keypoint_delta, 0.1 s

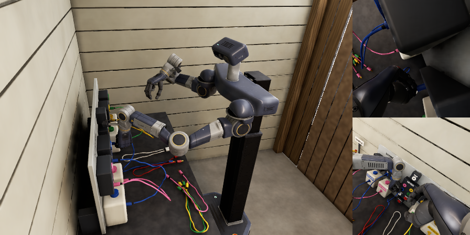R -114 607 1256, -11 96 -26, -87 -22 -45, 23, tips 15 27 124, 23 66 125, 7 66 125, -10 40 66, -21 40 59. L -304 815 1099, -45 64 62, -27 -76 60, 0, tips 13 -39 124, 24 -53 126, 6 -50 125, -10 -43 56, -22 -42 51. Base. Camera 1014, 1 51 86, 100 -2 0

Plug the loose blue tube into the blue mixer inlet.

R494502499501500500501500500t500500500i500500500m500500500r500500500l501500499 L499500499499501500499501500t508459476i494521489m498519487r499500500l500500500 B501500500
